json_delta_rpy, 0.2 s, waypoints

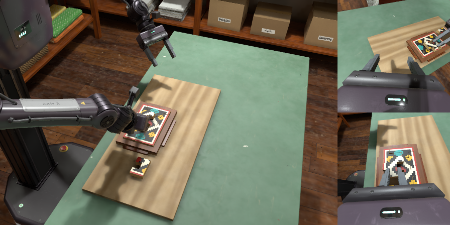R 498 -9 880, 1 72 -70, 100 -1 1, 20. L 490 257 956, 66 -40 -64, -51 -86 1, 80. Base. Camera 829 -714 1668, -22 68 -70, 95 32 2

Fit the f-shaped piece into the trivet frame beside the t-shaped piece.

{"right": {"position": {"x": -1.0, "y": 0.4, "z": -5.3}, "grip": 0.13}, "left": {"position": {"x": 0.0, "y": -0.1, "z": 0.1}}, "base": {"forward": 0.0, "left": -0.1, "turn_left": 0.0}}
